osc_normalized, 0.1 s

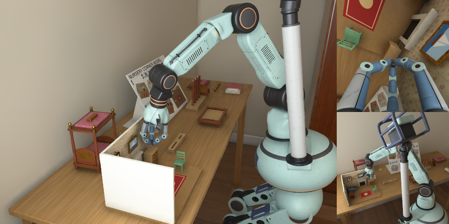R 391 353 116, 21 -1 -98, 98 -1 21, 9, tips 0 -13 146, 11 6 146, -11 6 146. Base. Camera -43 1257 666, 34 -85 -40, -93 -37 -2

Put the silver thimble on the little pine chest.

[0.000, 0.001, -0.019, 0.000, 0.000, 0.000, 1.00, 0.000, 0.000, 0.000, 0.000, 0.000, 0.000, 0.000, 0.000, 0.000, 0.000, 0.000, 0.000]
